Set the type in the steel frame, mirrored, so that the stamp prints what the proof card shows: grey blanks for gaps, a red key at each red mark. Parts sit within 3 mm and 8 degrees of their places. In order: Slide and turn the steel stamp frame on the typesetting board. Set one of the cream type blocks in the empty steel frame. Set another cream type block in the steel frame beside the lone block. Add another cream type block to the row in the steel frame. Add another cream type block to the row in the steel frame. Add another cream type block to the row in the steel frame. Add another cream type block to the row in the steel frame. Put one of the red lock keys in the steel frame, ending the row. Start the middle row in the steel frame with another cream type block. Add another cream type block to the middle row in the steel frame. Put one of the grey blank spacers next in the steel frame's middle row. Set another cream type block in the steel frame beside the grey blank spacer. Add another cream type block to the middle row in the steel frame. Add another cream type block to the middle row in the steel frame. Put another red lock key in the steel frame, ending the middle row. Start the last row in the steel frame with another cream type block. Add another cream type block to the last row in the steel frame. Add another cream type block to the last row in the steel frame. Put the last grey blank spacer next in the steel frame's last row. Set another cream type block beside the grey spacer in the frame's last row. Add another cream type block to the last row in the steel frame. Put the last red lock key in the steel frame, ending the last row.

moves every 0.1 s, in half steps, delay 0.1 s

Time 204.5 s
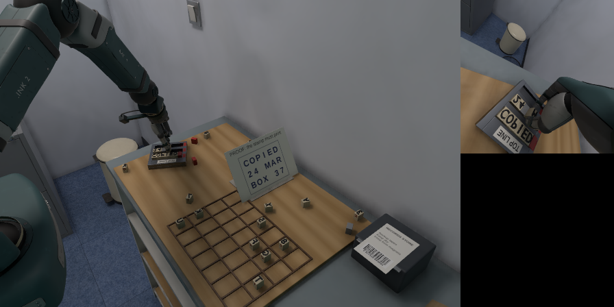C535 R438648478519596481494521598009t515529624i515561626m507544572e418525403

R496504495518502497500
R496502491524502496500
R496500491524502496500
R499500494517502496500
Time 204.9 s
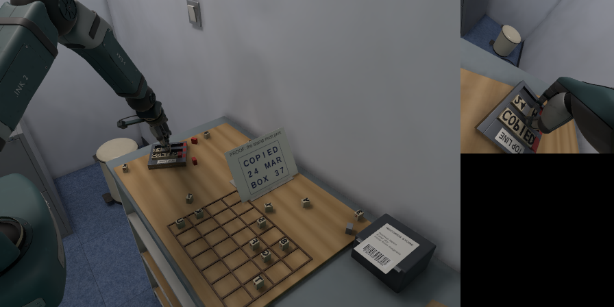C535 R437648477521598494496507600009t515529624i515561626m507544572e418523401

R499502497
hold
hold
Rt501502500i500499500m500500499
